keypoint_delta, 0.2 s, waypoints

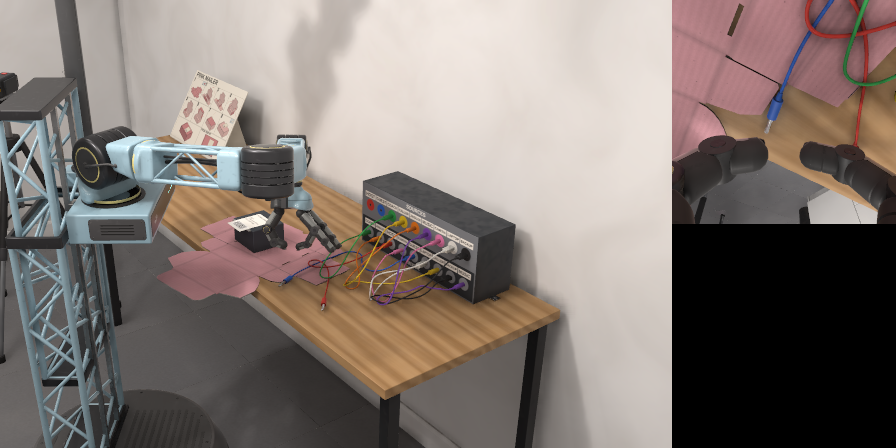R -125 1016 2030, -1 96 -29, 96 -7 -27, 24, tips 0 -25 158, 30 125 157, 0 23 160, -30 125 157. Base. Camera 1112, 0 42 91, 100 0 0

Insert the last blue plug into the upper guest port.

R500512498487501508491500492t500500500i500500501m500500500r500500500 B500500500
